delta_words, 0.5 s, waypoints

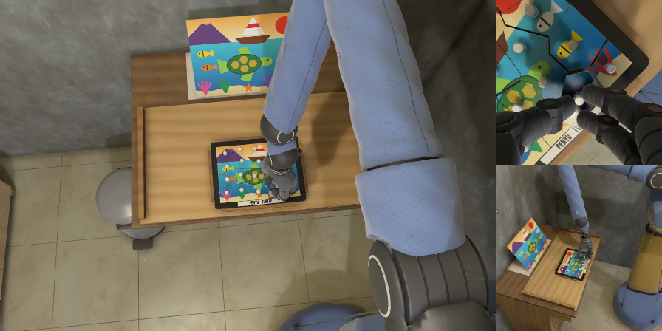R 82 1281 410, 0 100 0, 68 0 -74, 2, tips 0 -15 176, 15 12 178, -15 8 177. Base. Camera 1348, 0 94 35, 100 0 0

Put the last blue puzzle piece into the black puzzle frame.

R down 9 tipaway 0 close 2t500504498i500495499m500500499 B500500500
